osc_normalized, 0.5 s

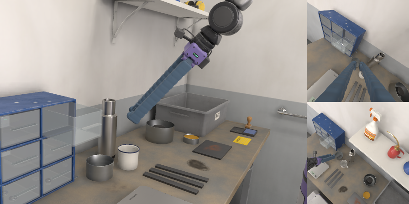R 668 106 265, 62 8 -78, 41 -88 24, 17. Camera 175 883 513, 47 -85 -22, -86 -50 8

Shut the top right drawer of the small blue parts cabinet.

[-0.151, 0.709, 0.092, 0.055, -0.009, 0.229, 0.83]
